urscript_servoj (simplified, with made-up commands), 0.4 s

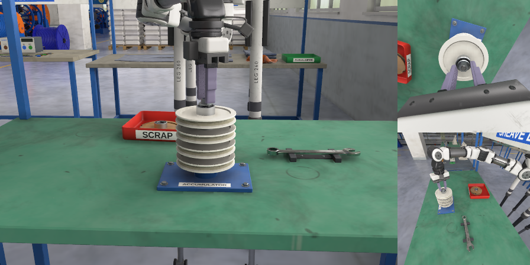R joints 29 103 -90 65 102 -96 95, 872 45 190, 0 0 -100, 85 52 0, 31. Torso joints 659. Base. Camera 1656 139 358, -94 -13 -30, -14 99 -1
servoj([0.5074, 1.7987, -1.5677, 1.1344, 1.7742, -1.6695, 1.6578])
rq_move(183)
set_torso([0.659])
set_base([0.000, 0.000, 0.0000])

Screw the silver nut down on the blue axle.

servoj([0.5065, 1.7754, -1.5289, 1.1299, 1.7399, -1.6941, 0.6815])
set_torso([0.658])
